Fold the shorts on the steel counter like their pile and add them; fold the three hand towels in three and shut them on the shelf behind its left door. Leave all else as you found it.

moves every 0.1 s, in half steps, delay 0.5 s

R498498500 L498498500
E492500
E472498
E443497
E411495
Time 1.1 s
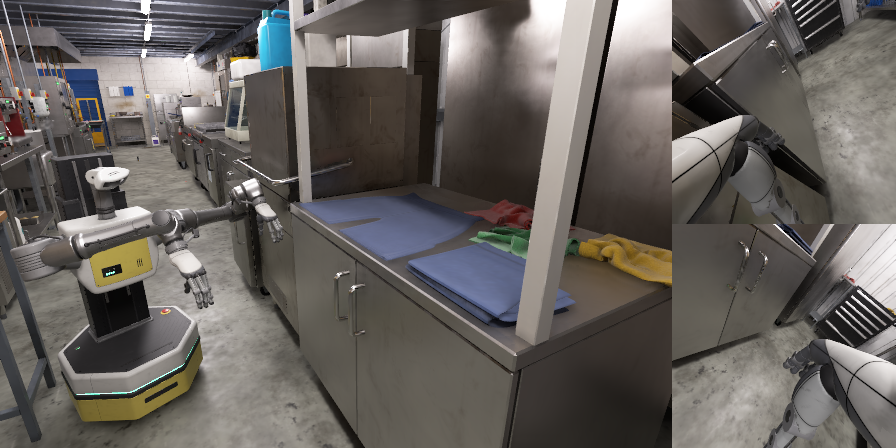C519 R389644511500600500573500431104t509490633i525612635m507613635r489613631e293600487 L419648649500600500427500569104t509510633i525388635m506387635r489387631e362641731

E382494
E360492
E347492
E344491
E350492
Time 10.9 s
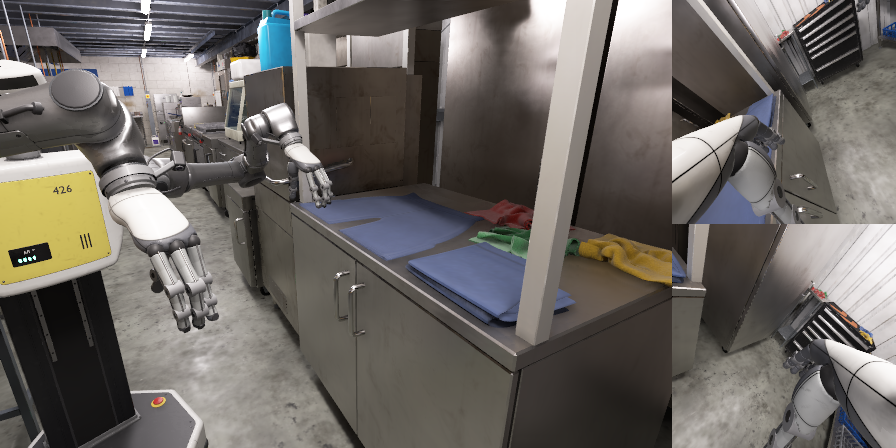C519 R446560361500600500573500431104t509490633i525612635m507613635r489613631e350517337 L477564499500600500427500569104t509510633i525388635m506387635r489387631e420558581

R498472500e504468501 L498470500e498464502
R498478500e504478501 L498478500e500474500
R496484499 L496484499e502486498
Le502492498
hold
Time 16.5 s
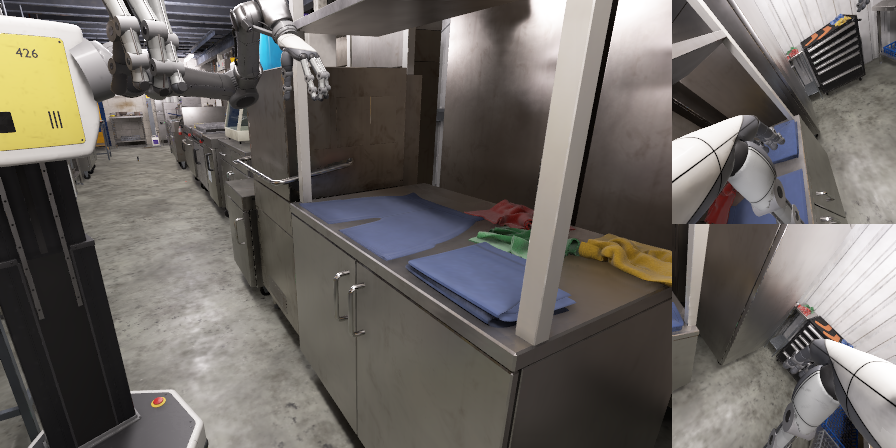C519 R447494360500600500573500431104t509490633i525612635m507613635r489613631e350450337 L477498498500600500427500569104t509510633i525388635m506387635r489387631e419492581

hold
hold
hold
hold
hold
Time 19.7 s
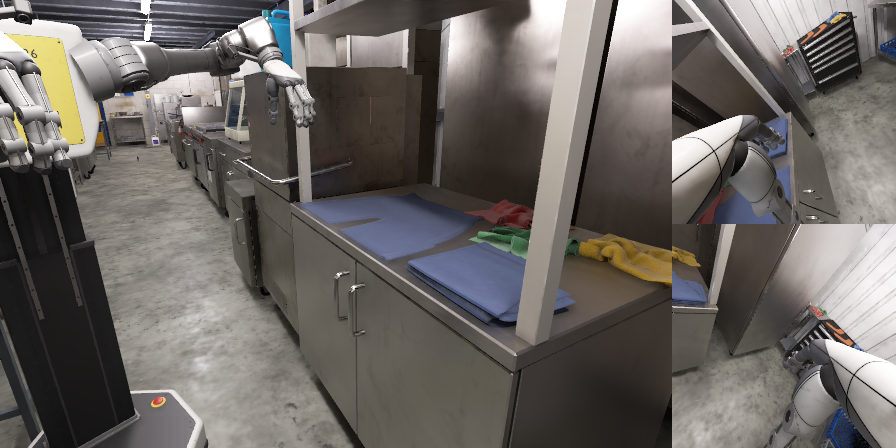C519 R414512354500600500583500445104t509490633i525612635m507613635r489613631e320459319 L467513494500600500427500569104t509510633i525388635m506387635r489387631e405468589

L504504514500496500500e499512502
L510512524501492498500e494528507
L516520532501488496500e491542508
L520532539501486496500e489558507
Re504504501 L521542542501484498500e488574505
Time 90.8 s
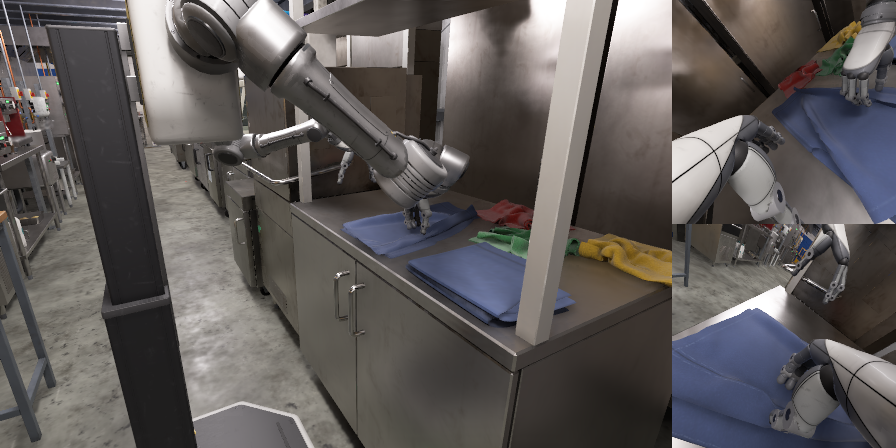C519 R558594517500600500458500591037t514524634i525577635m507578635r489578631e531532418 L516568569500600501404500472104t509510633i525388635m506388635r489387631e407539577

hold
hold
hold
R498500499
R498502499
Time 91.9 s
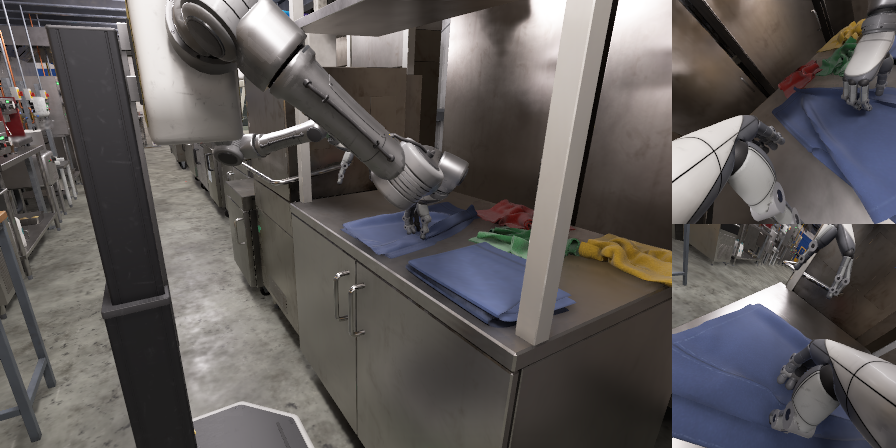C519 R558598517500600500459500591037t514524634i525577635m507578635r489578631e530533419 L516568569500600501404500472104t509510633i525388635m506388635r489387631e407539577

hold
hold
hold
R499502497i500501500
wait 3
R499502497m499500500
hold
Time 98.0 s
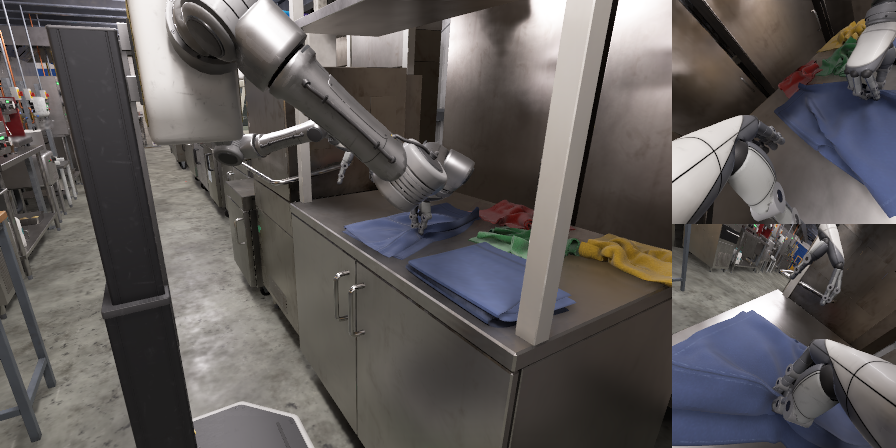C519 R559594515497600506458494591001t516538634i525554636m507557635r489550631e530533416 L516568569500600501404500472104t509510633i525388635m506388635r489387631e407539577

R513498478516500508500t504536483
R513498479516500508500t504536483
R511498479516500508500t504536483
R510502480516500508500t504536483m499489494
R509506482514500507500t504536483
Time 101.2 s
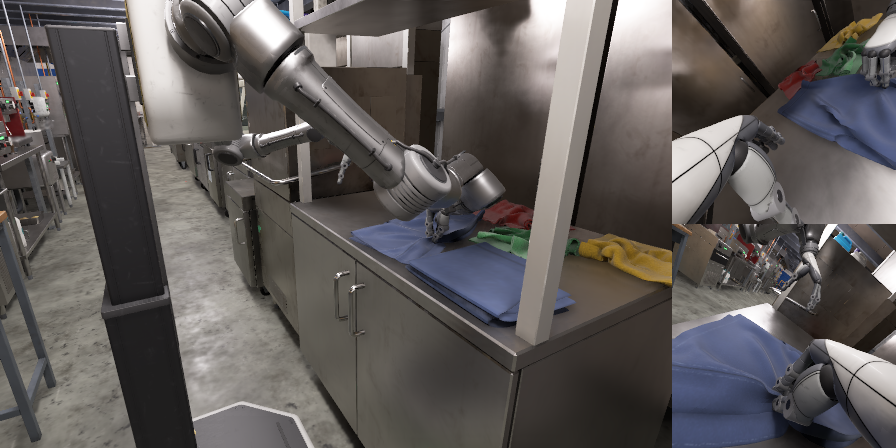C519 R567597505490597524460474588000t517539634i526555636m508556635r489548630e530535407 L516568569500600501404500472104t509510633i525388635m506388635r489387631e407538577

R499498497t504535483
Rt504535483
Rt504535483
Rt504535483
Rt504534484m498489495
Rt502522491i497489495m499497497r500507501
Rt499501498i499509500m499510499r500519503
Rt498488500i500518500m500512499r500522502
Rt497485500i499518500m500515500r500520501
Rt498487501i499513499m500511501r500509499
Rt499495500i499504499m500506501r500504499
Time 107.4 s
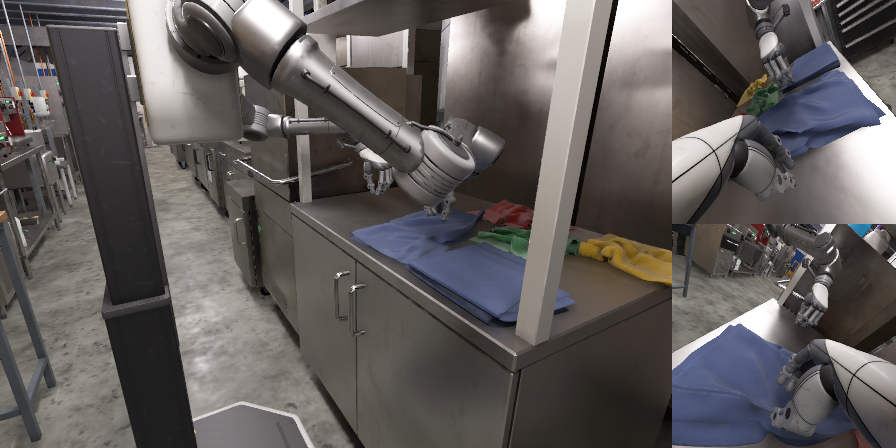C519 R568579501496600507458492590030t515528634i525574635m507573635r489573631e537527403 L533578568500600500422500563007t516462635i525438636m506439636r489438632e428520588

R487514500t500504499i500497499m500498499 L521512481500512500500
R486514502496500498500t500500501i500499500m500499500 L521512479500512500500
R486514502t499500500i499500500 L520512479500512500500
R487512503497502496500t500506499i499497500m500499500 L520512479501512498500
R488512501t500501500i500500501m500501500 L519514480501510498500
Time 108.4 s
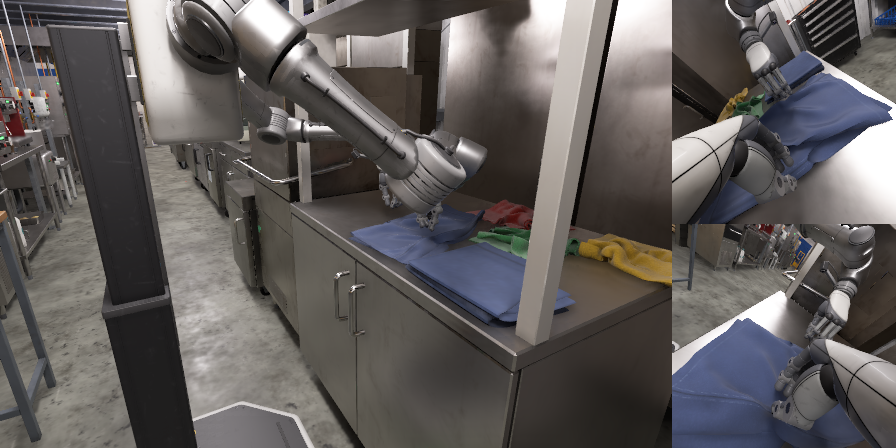C519 R562587503499600501459498591012t516536634i524564635m506564635r489566631e534530404 L545587558500600500439500579013t516464635i525435635m506435636r489434632e445522580

R496526500 L501526489
R494516499 L500516491
R496504498 L499504497
hold
hold
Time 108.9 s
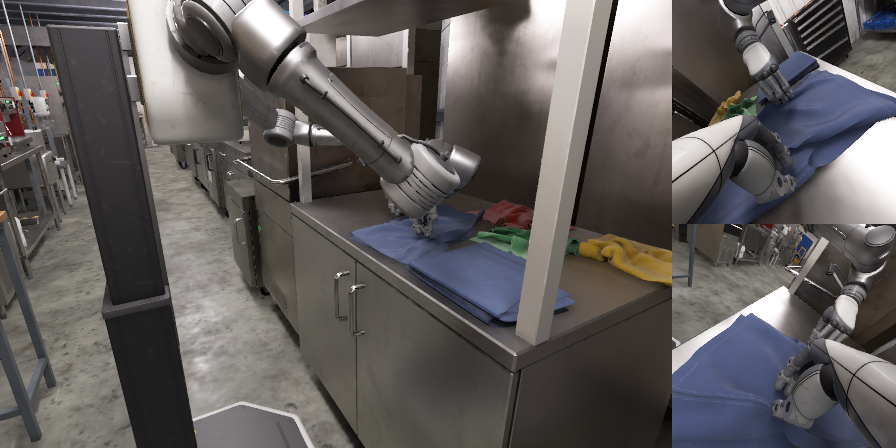C519 R560593503500600500459500591013t516536634i525565635m506565635r489566631e532533405 L548593554500600499443500582013t516464635i525435635m506435636r489434632e451524575

hold
L498502499
L498504499
L496504498
L496504498
L498506499
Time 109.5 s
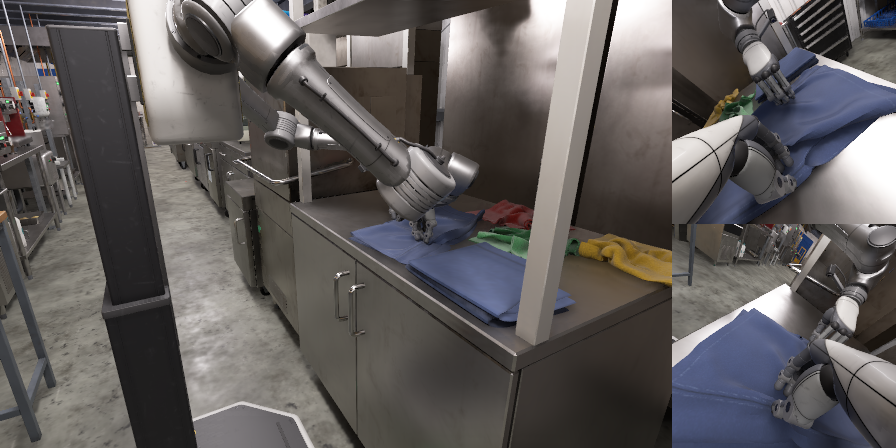C519 R560597503500600500459500591013t516536634i525565635m507565635r489566631e531534406 L549597553500600500443500582013t516464635i525435635m506435636r489434632e452526573

L498506499
L498506499
hold
hold
hold
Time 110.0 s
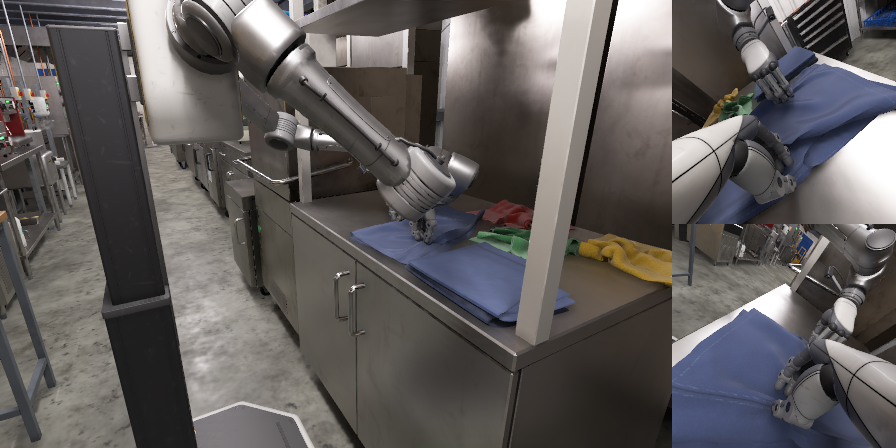C519 R560597503500600500459500591013t516536634i525565635m506565635r489566631e531534406 L549598553500600500443500582013t516464635i525435635m506435635r489434632e452526572

R498500499 Li500498501m501499501
hold
R498500499
hold
R498500499t500501500
Li501497501
R498500499 Lt500501499m500498501
R500500500
Lm499498501
Rt500499500 Li500497501
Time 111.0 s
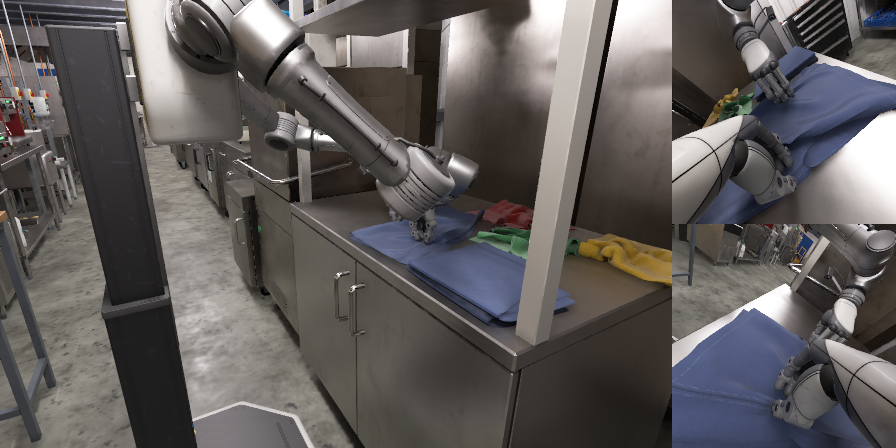C519 R560597503500600500459500591013t516536634i525565635m506565635r489566631e531534406 L549599553501600499443501582012t516464635i525436635m507435635r489434632e453526572

R498500499 Lt500499500i500501500m499500500r500503500
Lt500495499i499503499m500502499r500506500
Lt501491498i499505498m500503499r500506500
R498500499 Lt500492498
Lt500495499
Lt500498499i500501500
Lt499499499r500501500
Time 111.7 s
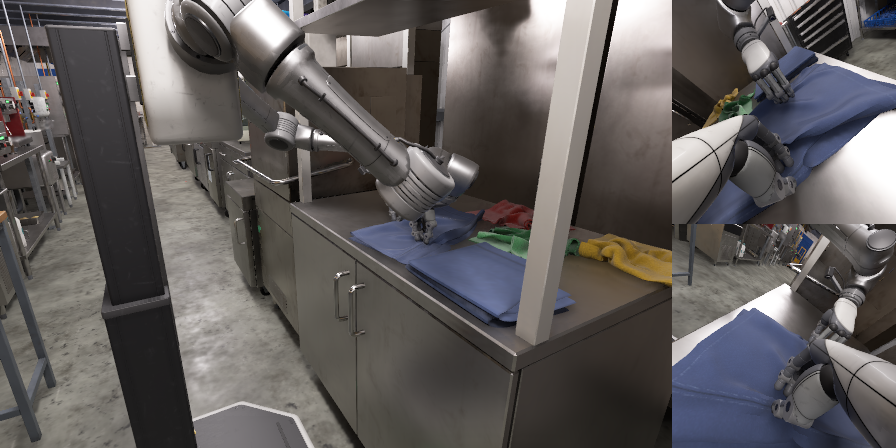C519 R560597503500600500459500591013t516536634i525565635m506565635r489566631e531534406 L549599553501600499443501582013t516465633i525436635m506435635r489435632e453526572

Lt499500500
Lt499501501i500499501m500500501
hold
R498500499
Lr500501500
Lt499501500
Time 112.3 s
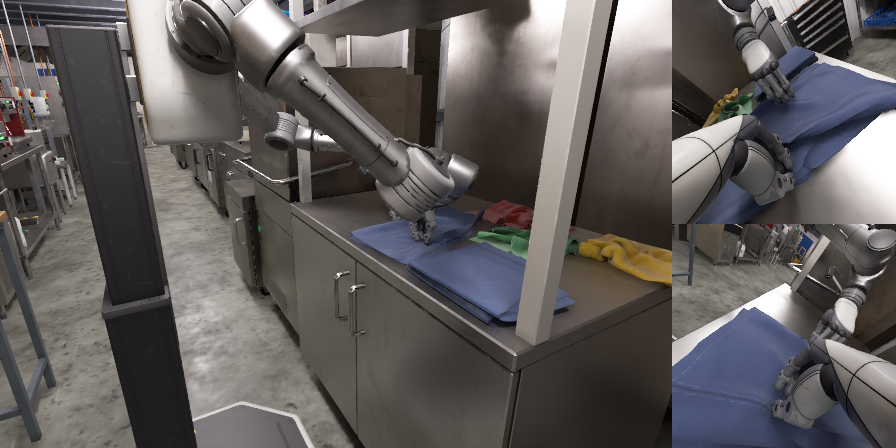C519 R560597503500600500459500591014t516536634i525565635m506565635r489566631e531534406 L549599553501600499443501582006t517461633i524440634m506437634r489441632e453526572

hold
R498500499 Lt499502501i501499501
hold
hold
Lm500501500r500501500
R500500500 Lr500502500
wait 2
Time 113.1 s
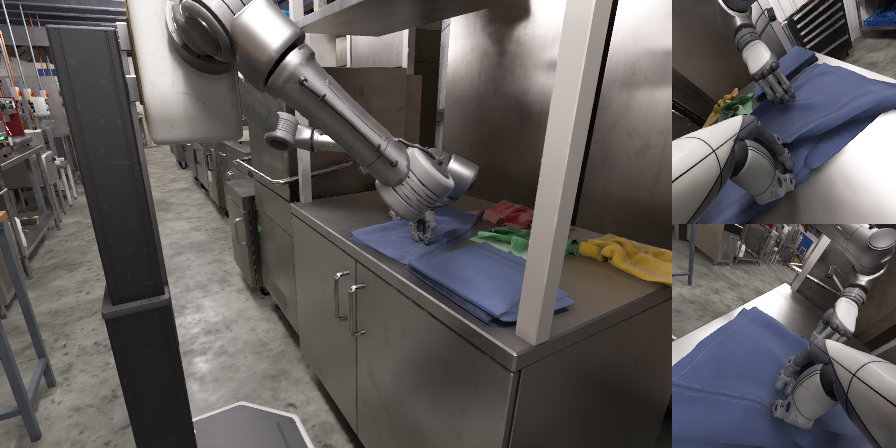C519 R560598503500600500459500591014t516536634i525565635m506565635r489566631e530534406 L549599553501600499443501582007t517462634i524440635m506438635r489442632e453526572

hold
L495504502
R498500499 L492506507
L489506513i500499500
L488508514
R497500501 L489508517
L489506517
L489506517
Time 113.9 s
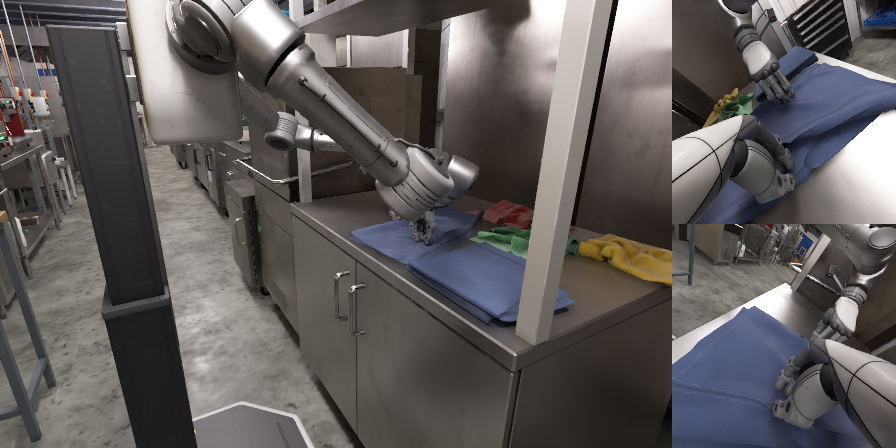C519 R560598503500600500459500591014t516536634i525565635m506565635r489566631e530534406 L549599553501600499443501582007t517462634i525440635m506438635r489444632e453526572

R498500499 L489508517
L488508519
L488508519
L488508519
R500502500i499500501 L487508518
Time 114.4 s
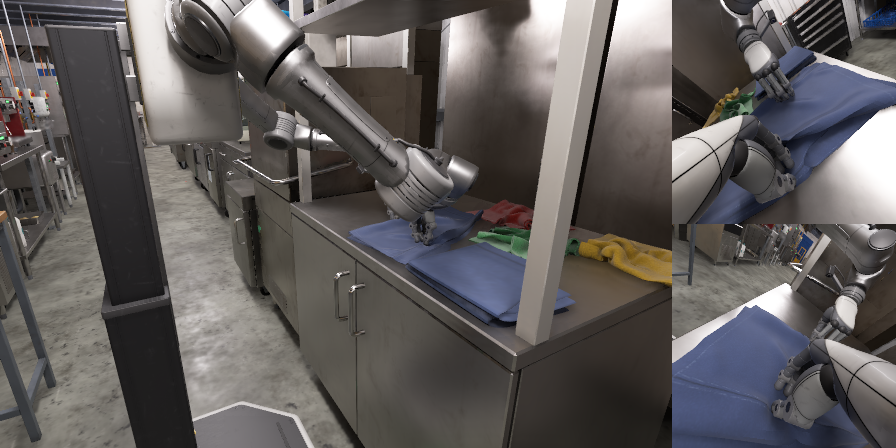C519 R560598503500600500459500591014t516536634i525565635m507566635r489566631e530534407 L548599556501600499443501582008t517462634i525438635m506438635r489444632e452526573

Rm500499500 L488508514
Ri500499500
Ri500499500
hold
hold
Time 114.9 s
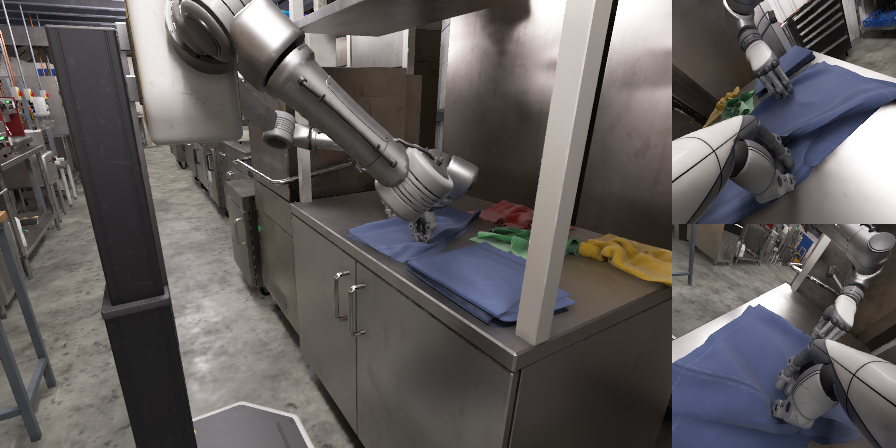C519 R560598503500600500459500591014t516536634i525566635m507566635r489566631e530534406 L546599560501600499443501582008t517462634i525438635m506438635r489444632e451525574

L494508508
Ri500499499 L491510513
Rt500499501 L488510519
L487508521
R498500499 L487508521
Ri500499500 L487510521
L487508522
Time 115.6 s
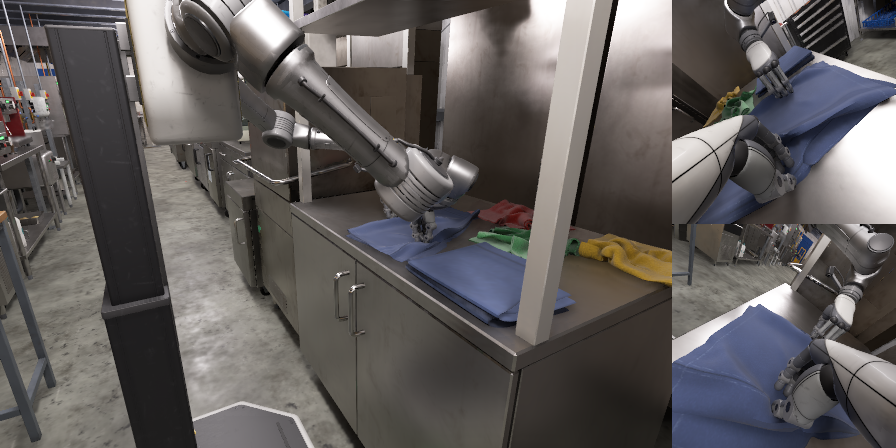C519 R560598503500600501459500591013t516536634i525566636m507565635r489566631e530534407 L545599562501600499443501582009t516462634i525437636m506438635r489444632e450525575

Rt500498500 L485508521
L487508521
L487508521
Rt500497500 L487508521
L487508521i499501499m500498500r500492499
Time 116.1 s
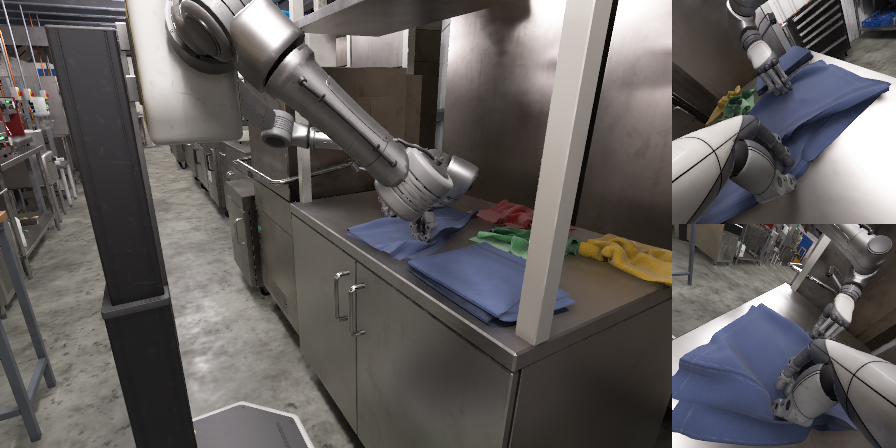C519 R560598503500600500459500591012t516537635i525565635m507565635r489566631e530534407 L544599566501600499443502582009t516462634i525436636m506438635r489444632e449525576

L489508517t500502500i499500499m501496500r500490499
L499498497500500500500m501496501r500491500
Lr500496500
Rm500501500 Li500503499
R499500497 Lr500501500
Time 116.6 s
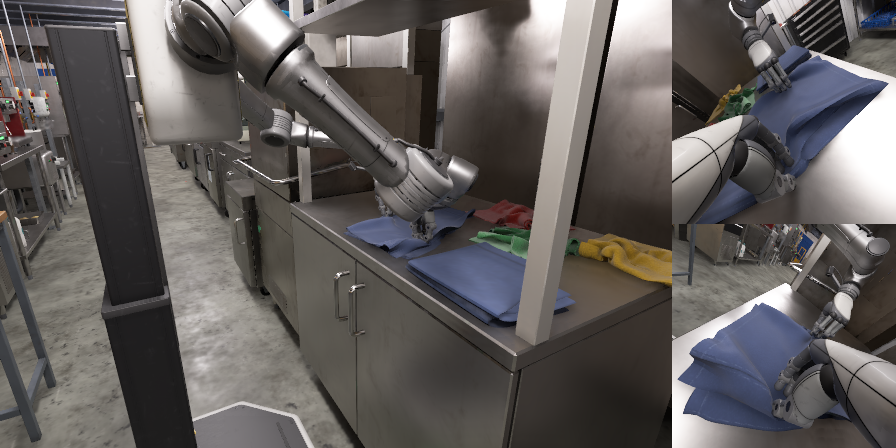C519 R560598503500600500459500591013t516536634i525565636m507565635r489566631e530534407 L542599570501600499443502582010t516462634i525435636m506438635r489443632e448524577

Rt500498501 Li500502500
Lm499500500
Ri501500499 L499498497
R499490497 L499490497
R499480497 L499482497502500501500
R498472499500498500500i500500501 L500476496
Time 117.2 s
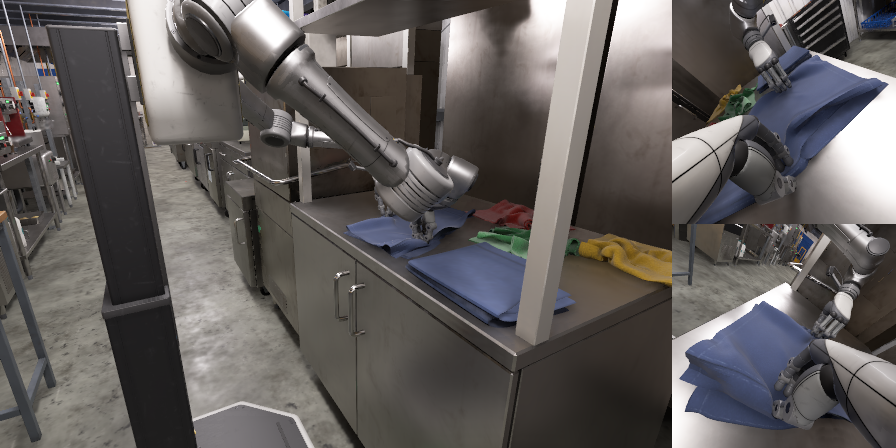C519 R560599503500600500459500591013t516536634i525565635m507565635r489566631e530534407 L542599571501600498443502582014t516464634i525435635m507434635r489434631e447524577

R496472498t500501500 L498474495502500501500i500499500
R496472498i499500501 L498474495502500501500
R498474499 L498478495m500501500
R498482499 L499486497
L498494499
hold
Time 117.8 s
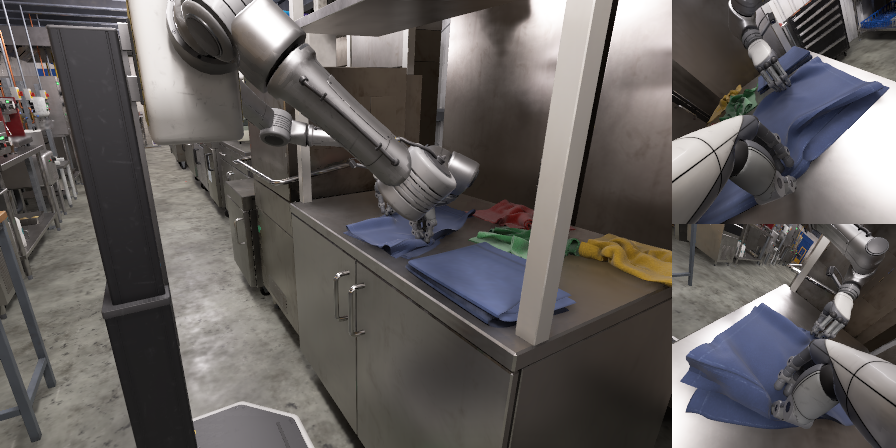C519 R560595503500600500458500591015t516534635i526565635m507566635r489566631e531533406 L542596570500600499443501582013t516464634i525436635m506434635r489434631e447523579

hold
R505494503500512500500t500499500i500501500r500501500 L498492499501486498500t500502500i500498500m500498500r500498500
R512490508500526500500t499496500i500505500m500504500r500504500 L498488499501474498500t499505500i500495500m500494500r500494500
R513488509500530500500t499493499i500508499m500508500r500508500 L496486498500468500500t499508500i500492500m500491500r500491500
R512488508500530500500t498490499i500510499m500510500r500510500 L496486498500468500500t498510500i500490500m500490500r500490500
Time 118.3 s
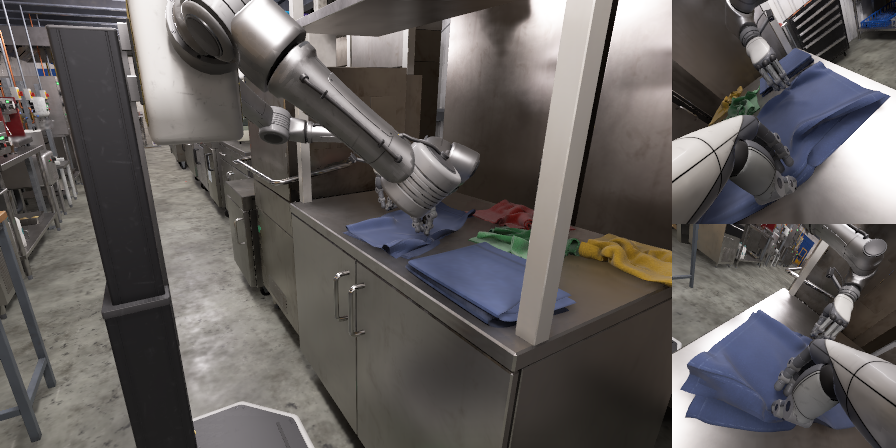C519 R560590503500600500458500591014t516536635i525565636m507566635r489566631e532532405 L542592570500600500443500582013t516464634i525435635m506435635r489434631e446522580

R513488509501530498500t498489500i500511500m500510500r500510500 L497486501500468500500t498511500i500489500m500489500r500490500
R513488509501530498500t498489500i500511500m500510500r500510500 L498488499500468500500t498511500i500489500m500489500r500490500
R513488509501530498500t498490500i500511500m500511500r500511500 L499488497501468498500t498511500i500489500m500489500r500489500
R513488511501530498500t498490500i500510500m500511500r500511500 L498488499501468498500t498511500i500489500m500490500r500489500
R513488509500530500500t498489500i500510500m500511500r500511500 L497486501501468498500t498510499i500489500m500490500r500489500
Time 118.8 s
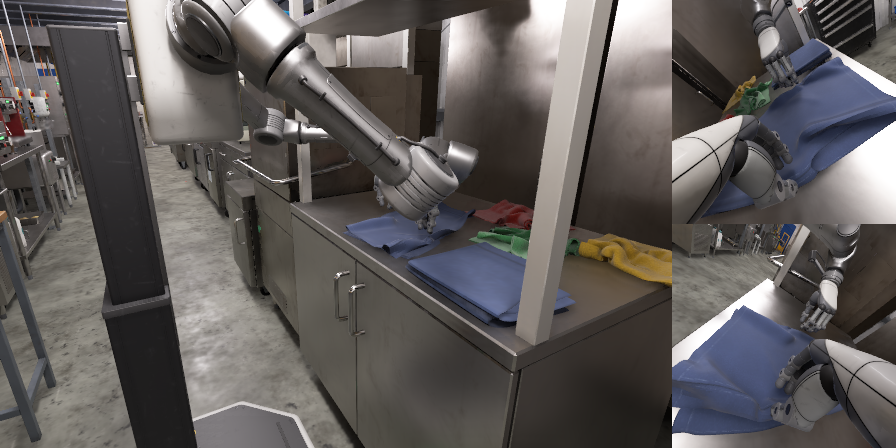C519 R562589505499600500475500597025t515531634i525571635m507572635r489572631e531533404 L542589570500600500429500570027t515471634i525428635m506428635r489427631e441523582

R513488509500530500500t498489500i500510500m500510500r500510500 L498486499501468498500t498510499i500490500m500490500r500490500
R513488509501530498500t498489499i500511500m500510500r500510500 L498486499500468500500t498510500i500490500m500489500r500490500
R513488509501528498500t498490499i500511500m500510500r500510500 L498488499500468500500t498511500i500490500m500489500r500490500
R513488509501528498500t498490500i500510500m500511500r500511500 L498488499501468498500t498511500i500492500m500489500r500490500
R513488509498530499500t498489500i500509500m500511500r500510500 L499488497501468498500t498510499i500491500m500490500r500489500
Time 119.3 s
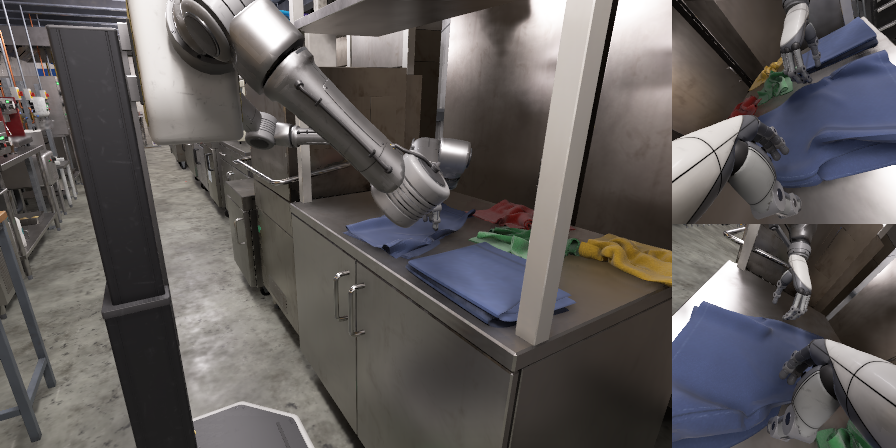C519 R566586508500600500503500600059t512514634i525589635m507589635r489590632e528536405 L542586571500600500411500545062t512488634i525410635m506410635r489409631e434526582

R513488506498530499500i500504501m500508500r500508500 L498486499502468501500
R513488509501530498500i500504500 L498486499502468501500i500496499
R513488509501530498500t500499500 L498486499500468500500
R513488509501530498500 L498488499500468500500
R513488509498530499500 L499488497502468501500
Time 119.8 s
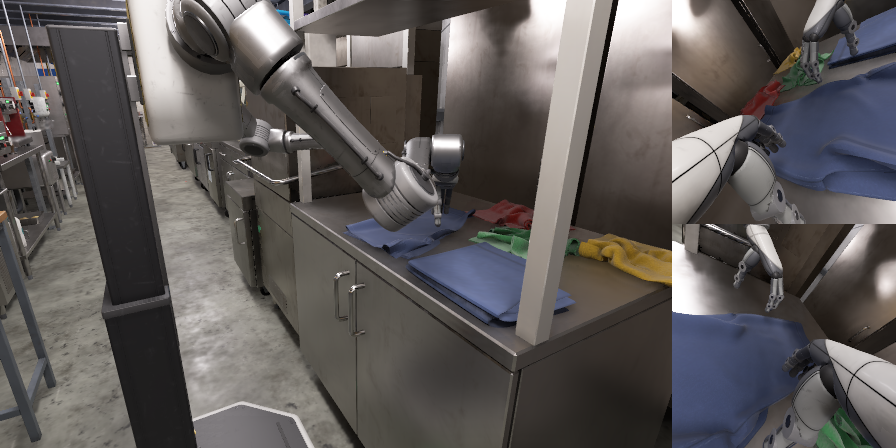C519 R571583511499600500530500595095t510496634i525607635m507606636r488607632e525540408 L542583571500600500401500516097t509506634i525393635m506392636r489392632e429532580

R513488509498530499500 L499486497503470499500i500497499
R513486509501528498500 L499486497503470499500e512512481
R512488508501526498500 L498488499500470500500
R506492505498518499500 L499492497500482500500
L497498496502494501500
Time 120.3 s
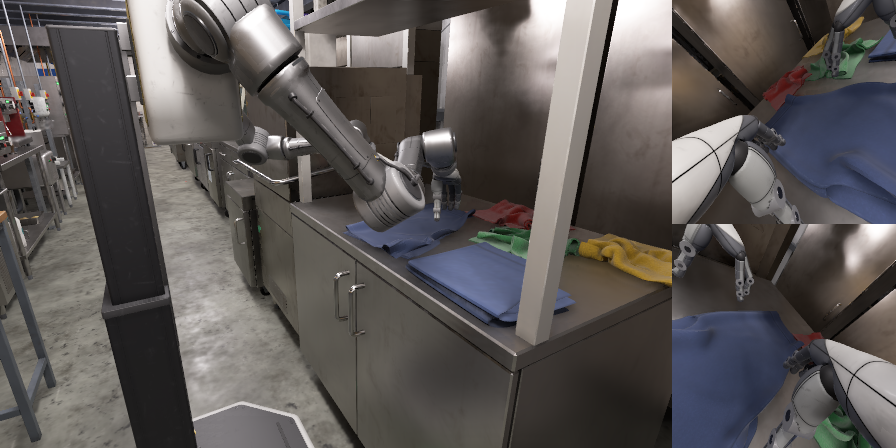C519 R575580514499600500556500583104t509490633i525612635m507612636r488613632e521542414 L542580572500600500401500486104t509510633i525391636m506388635r489387631e428538574

L498498499
hold
hold
hold
hold
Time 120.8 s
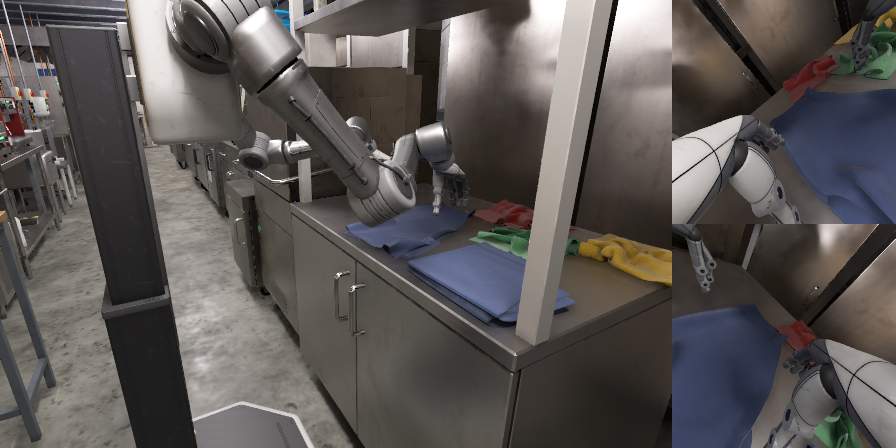C519 R578578516500600500573501569104t509490633i525612635m507612636r488613632e519543422 L542578572501600500407501463104t509510633i525390636m506388635r489387631e430541569

R496508503 L504508491500498500500
R495518506503502499500 L510518485500496500500
R494522508503504499500e496500507 L513522482500496500500
R492520507500504500500e504496506 L513522484500496500500
R494520508500504500500e506494505 L513522482500496500500
R493522510e505496507 L513522484500494500500
R494520508501504498500e505494507 L513520484500494500500
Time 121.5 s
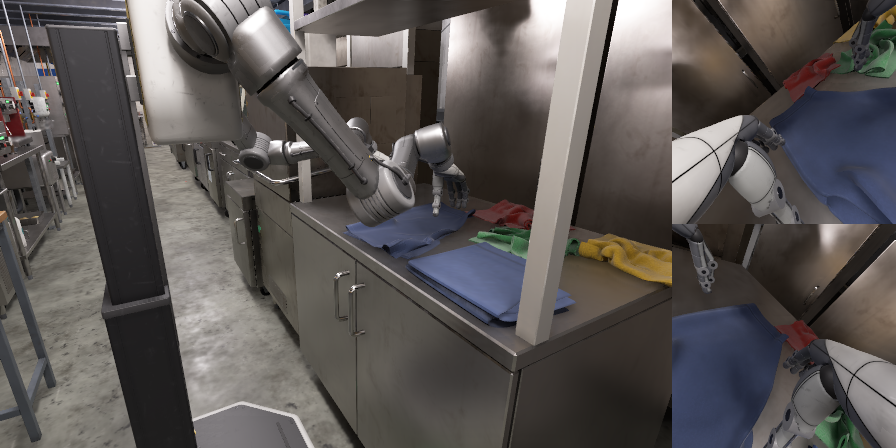C519 R578579517500600500573500569104t509490633i525612635m507612636r488613632e518543422 L542579571500600500407500462104t509510633i525390636m506388635r489387631e431542568

R492520507e504494506 L513520484500496500500
R494520508502504501500e505494507 L513520484500496500500
R494522508e504494509 L510522485501496498500
R496522504e500498509 L507526490
R497524501e496500509 L503528495
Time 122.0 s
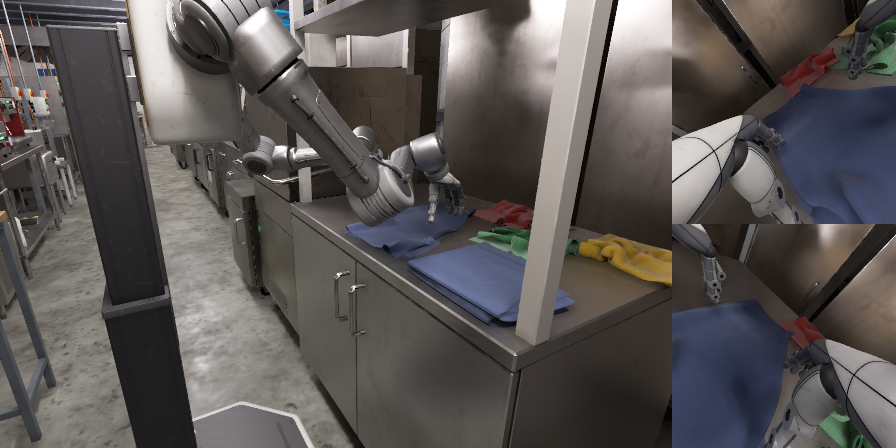C519 R576586520500600500575500566104t509490633i525612635m507612635r488613632e518543423 L546586567500600500409500458104t509510633i525390636m506388635r489387631e435544563

R496526500e493502510 L502528496
R498524499e493502510 L502526496
R498514499e498500508 L500514496
hold
hold
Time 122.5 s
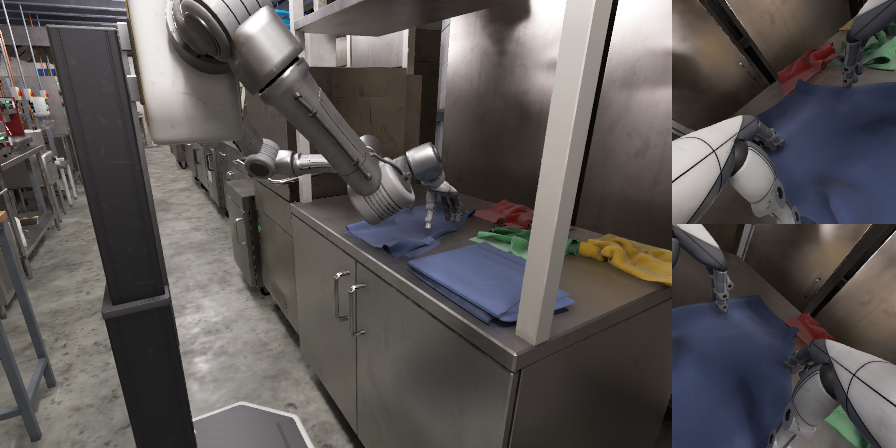C519 R575592522500600501577500564104t509490633i525612635m507612635r488613632e519542424 L549593564500600500410500456104t509510633i525390636m506388635r489387631e438546558

hold
L498498499
R499502497 L498502499
R499506497 L498504499
R498506499 L499506497
R498506499 L499506497
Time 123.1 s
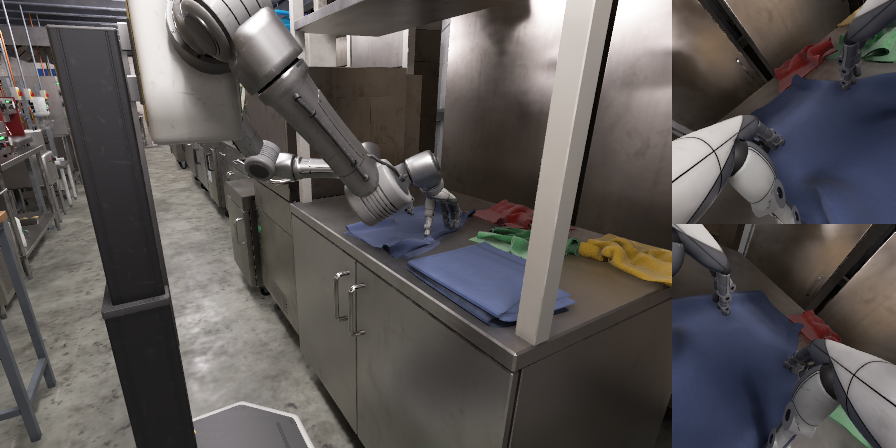C519 R575597522500600501577500564104t509490633i525612635m507612636r488613632e517543425 L550597564500600500410500456104t509510633i525390636m506388635r489387631e438547556

R498506499 L499506497
R497504496 L496506498i500497499
R499506497 L496506498
R498508499 Li501497499m501500500
R498506499
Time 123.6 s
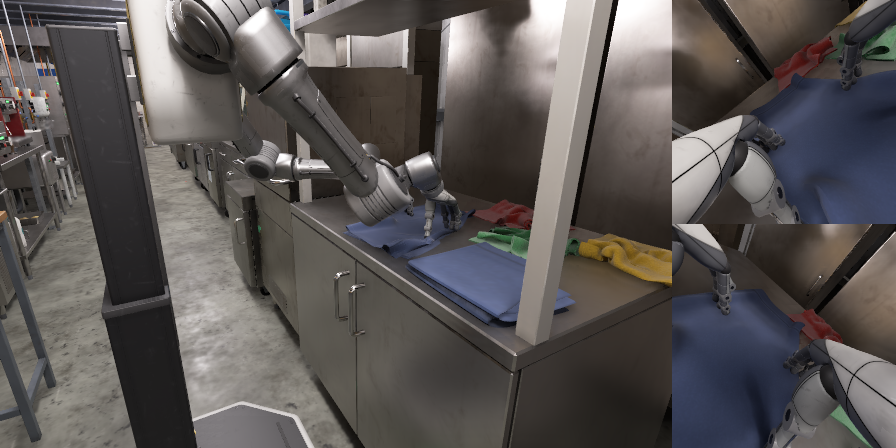C519 R575598522500600501577500564104t509490633i525612635m507612635r488613632e517543426 L550598564500600500410500456104t509510633i525390636m506388635r489387631e438547556

Li500497499
Li500497499
hold
hold
hold
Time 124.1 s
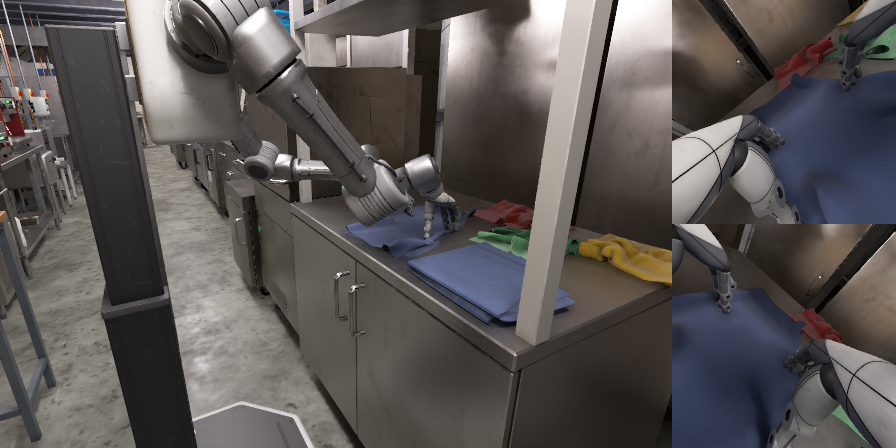C519 R575599522500600501577499564104t509490633i525613635m506613635r488613632e516544426 L550599564501600501410501456104t509510633i525389635m506387635r489387631e438548556

L499506497m500501501
R499506497 Li500501500
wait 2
L498506499i500501501
Ri500499500
R499508497
Ri500498500
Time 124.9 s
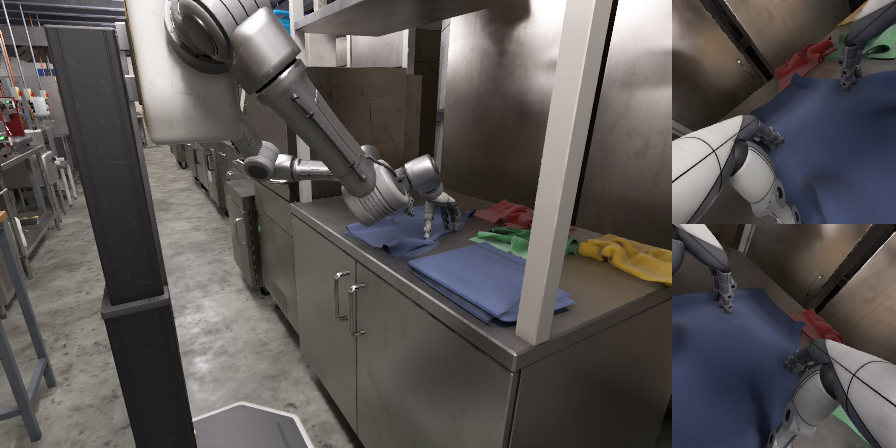C519 R575599522500600501577499564104t509490633i525613635m507613635r488613632e516544426 L550599564501600501411501455104t509510633i525386634m506387635r489387631e438548555

Ri500497501 Li500502500m501501501
Ri500496501
Ri500495501
Rt501505501i500493502m500498500r500498500 Lt501496501i500505502m500502501r500502500
Rt501508501i500493501m500495500r500495500 Lt501493501i500508501m500505500r500505500
Rm500494500
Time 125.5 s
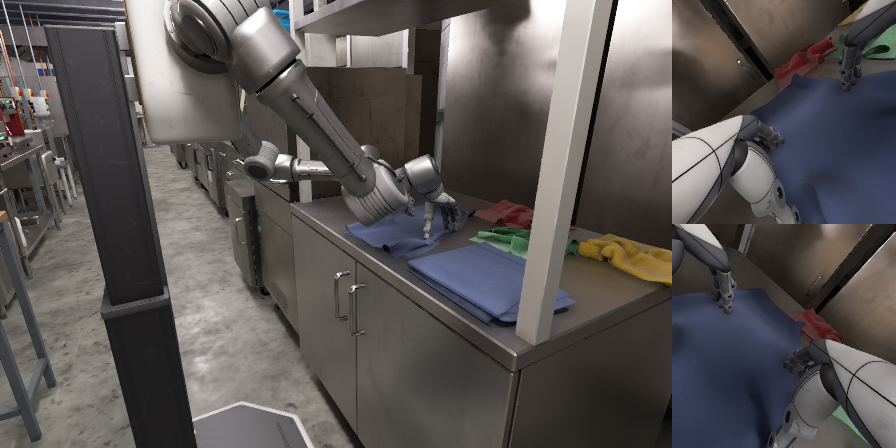C519 R575599522500600501577499564104t509489633i525612634m507613635r488613632e516544426 L550599564501600501410502455104t509510633i525387635m506387635r489387631e438548555

R497506496t501507501i500496500m500494501r500496500 Lt501495500m500505500r500504500
Rt501507501i500496500m500494501r500496500 Lt501496500i500506500m500506500r500505500
Rt501507501i500495500m500494501r500496500 Lt501495500i500506500m500506501
Rt501507500i500495500r500496500 Lt501495500i500507500m500507501r500505500
R499508497t501507500i500495500m500495500r500496500 L496508498t501495500i500507501m500507501r500505500
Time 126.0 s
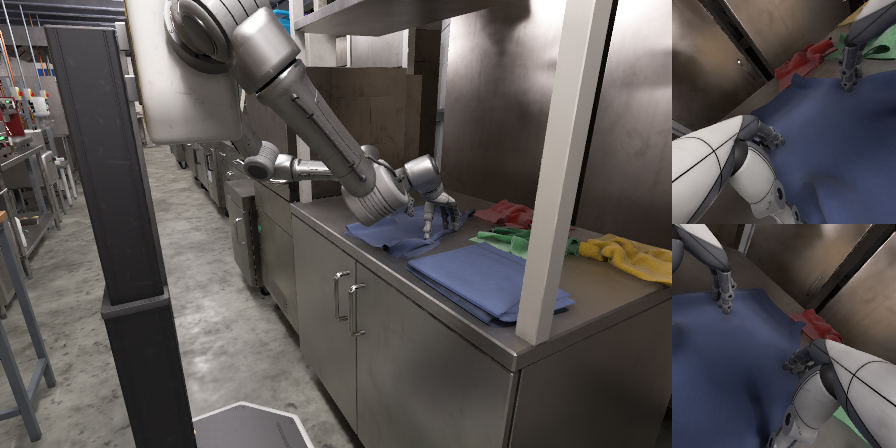C519 R575599522500600501577499564102t509491633i525607636m507611635r488611632e516544426 L550599564501600501411502455101t509507634i525391636m507388635r489389631e438548555

Rt501507500i500494500m500495500r500496500 Lt501495500i500508500r500505500
Rt501507500i500494500m500495500r500496500 L496506498t501494500m500506500r500505500
Rt501507500i500494500m500495500r500496500 Lt501494500i500506500m500506500r500505500
Rt501507500i500493500m500495500r500496500 L496508498t501494501i500507501m500506501r500505500
R498506495t501507501i500493501m500495501r500496500 Lt501494501i500507501m500506501r500505500
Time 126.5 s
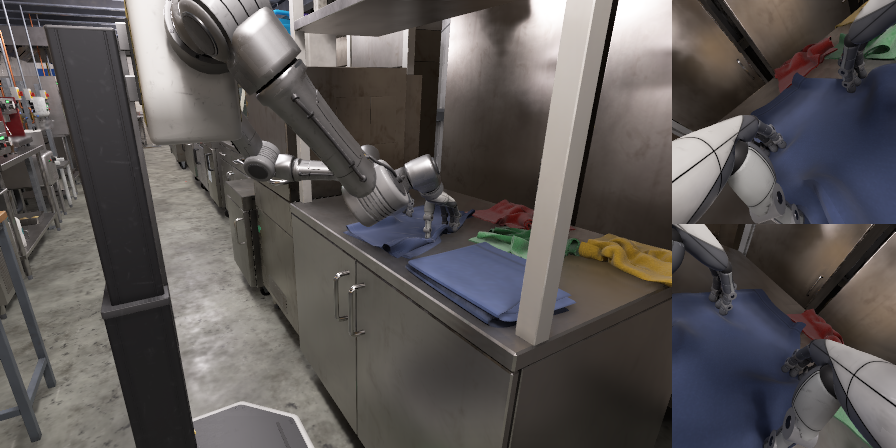C519 R575599522500600501577499564090t510497633i525602635m506605635r489604632e516544426 L550599564501600501410502456088t510500634i525398635m506394635r489396631e438548556

Rt501507501i500493501m500495501r500496500 Lt501495500m500506501r500505500
Ri500494500m500495500r500495500 L496508498t501497500i500505500r500505500
R499508497t501505500m500495500r500495500 Lt500497500m500505500r500505500
Ri500495500m500495500r500495500 Lt501496500i500505500m500505500r500505500
Rt501505500i500495500m500495500r500495500 Li500505500m500505500r500505500
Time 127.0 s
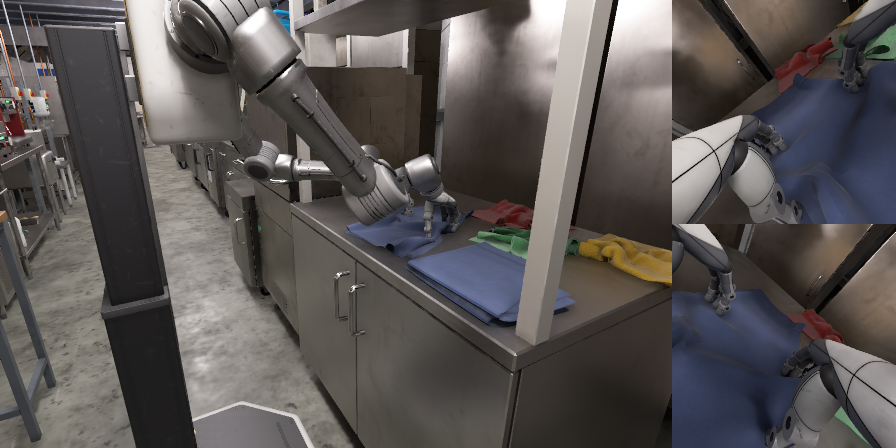C519 R575599522500600501577499564076t511505633i525596635m506598635r489598632e516543426 L550599564501600501410502456075t511493634i525405635m506400635r489405631e438548555

Rt501505500i500495500m500495500r500495500 Lt501496500i500505500m500505501r500505500
Rt501505500i499495500m500495500r500495500 Lt501496500i499505500m500505501r500505500
R499506497t501505500i499495500m500495500r500495500 Lt501496500i499505500m500505500r500505500
Rt501505500i500495500m500495500r500495500 Lt501496500i499505500m500505500r500505500
Rt501505500i500495500m500495500r500495500 L496508500t501496500i500505500m500505500r500505500
